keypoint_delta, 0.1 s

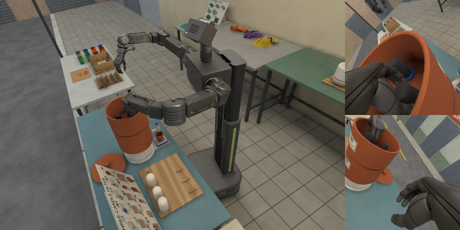R -419 672 1257, 0 100 0, -49 0 -87, 22, tips 13 22 105, 20 57 105, 5 56 105, -8 34 56, -18 33 50. L -317 772 890, 1 100 -1, 54 -2 -84, 41, tips 13 -13 104, 20 -66 105, 5 -66 105, -8 -34 49, -18 -34 44. Base. Camera 1858, -7 66 75, 99 11 0

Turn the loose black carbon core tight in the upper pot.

R499501501503499503498499495t500499499i500500500r500500500l500500499 L501499500523500523474498483t499501500i500499500m501499500r500500505l500501503 B500500500
